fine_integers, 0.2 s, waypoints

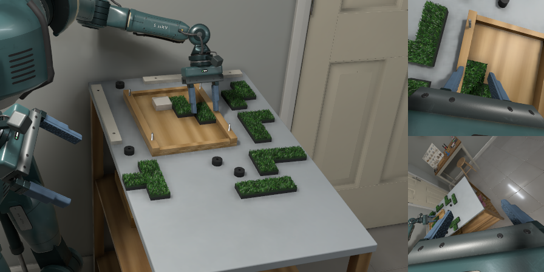R 332 -337 368, 70 40 -59, 18 -90 -40, 110. L 406 493 44, 23 -38 -90, -86 -52 0, 55. Base. Camera 690 -1178 1001, -14 84 -53, 98 21 7
33207,-33695,36766,-24626,-1,-10790,11000,40637,49332,4375,24932,-14076,5767,5544,0,0,0

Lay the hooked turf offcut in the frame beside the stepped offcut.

33207,-33694,36767,-24626,-1,-10790,11000,40663,49372,5622,24949,-14021,5836,5544,-13,1,1
